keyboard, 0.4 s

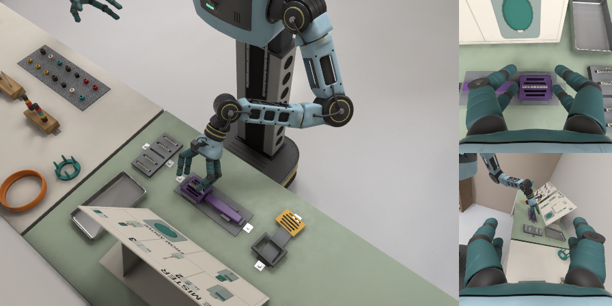R -420 775 1044, 62 15 -77, -66 -43 -62, 112, tips 19 -66 131, 19 66 131, -19 66 131, -19 -66 131. L -128 984 580, -45 71 -55, -78 0 63, 57, tips 19 37 131, 19 -36 131, -19 -37 131, -19 37 131. Base. Camera 1920, -2 83 56, 100 3 0

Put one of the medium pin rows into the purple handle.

L> a34 f1 w15 i1 l1 x3 thumb 0 -1 0 index 0 2 0 middle 0 2 0 ring 0 -2 0
